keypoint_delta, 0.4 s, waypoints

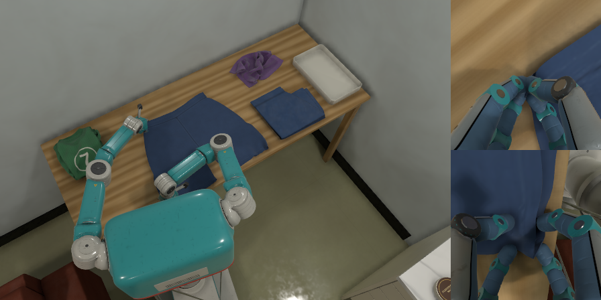R -252 1557 559, -5 100 -2, -24 -3 -97, 31, tips 0 -23 123, 23 0 123, 0 21 123, -22 0 123. L -417 1542 970, -1 84 55, 79 -33 51, 0, tips 0 6 122, 3 0 125, 0 -6 125, -10 0 119. Base. Camera 2351, 0 88 47, 100 0 0

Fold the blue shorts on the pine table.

R500503500498500489503499507t500500500i493500500m500491500r509500500 L501500500499500500499500500t500470472i456500447m500543446r535500465 B500500500
